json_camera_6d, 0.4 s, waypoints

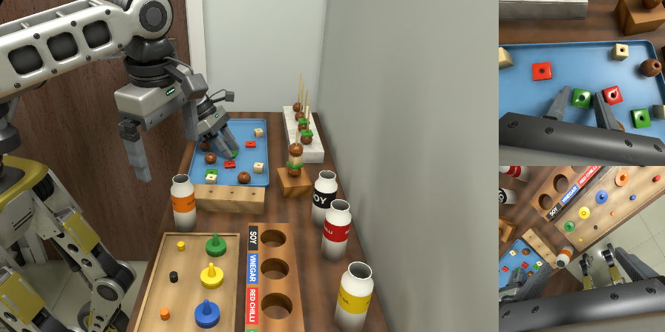R -124 -22 582, 3 80 60, -47 54 -69, 110. L -50 -45 1069, 54 80 27, -33 50 -80, 41. Base. Camera 551, 0 -85 -53
{"right": {"position": [-0.124, -0.022, 0.582], "rotation": [0.879, 0.262, -0.397, -0.475, 0.542, -0.693], "gripper": 0.110}, "left": {"position": [-0.050, -0.045, 1.069], "rotation": [0.774, -0.340, -0.534, -0.332, 0.500, -0.799], "gripper": 0.041}, "base": [0.000, 0.000, 0.000]}

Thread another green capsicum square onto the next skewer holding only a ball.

{"right": {"position": [-0.124, -0.022, 0.582], "rotation": [0.880, 0.262, -0.397, -0.475, 0.542, -0.693], "gripper": 0.110}, "left": {"position": [-0.050, -0.047, 1.067], "rotation": [0.777, -0.343, -0.528, -0.324, 0.501, -0.802], "gripper": 0.024}, "base": [0.000, 0.000, 0.000]}
